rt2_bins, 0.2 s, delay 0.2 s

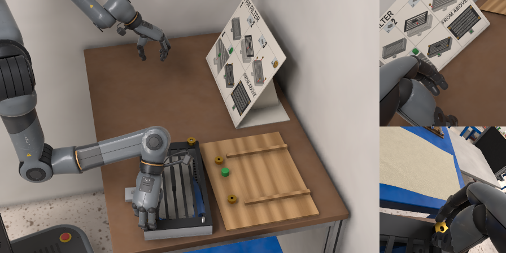R 318 -469 69, 1 0 -100, -67 -74 0, 16, tips 17 31 123, 25 63 124, 6 64 125, -14 43 56. L 573 130 154, -1 2 -100, -95 32 2, 46, tips 17 -16 124, 26 -78 125, 6 -78 125, -15 -78 121. Base. Camera -22 -1447 1307, 32 68 -66, 90 -43 -1

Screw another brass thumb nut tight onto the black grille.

0 128 128 131 129 129 168 207 127 118 131 128 134 130 128 134 130 128 128 128 128 128 128 128 128 128 133 128 128 128 128 128 128 128 128 128 128 128 128 128 128 128
